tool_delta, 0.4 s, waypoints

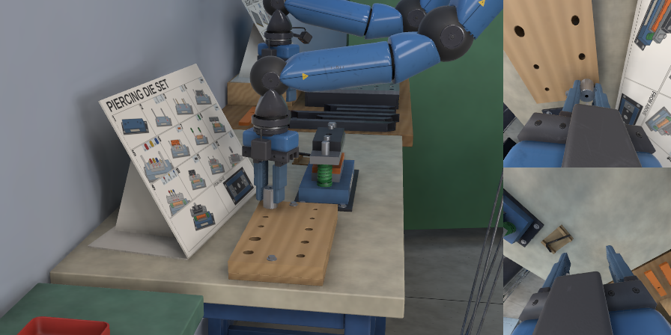R 63 356 1844, 0 100 0, -75 0 66, 70. L 33 456 1368, 0 100 0, -87 0 50, 26. Base. Camera 513, 0 28 96, 100 1 0

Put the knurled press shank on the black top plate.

R500500500 L491500466501500500474 B500500501
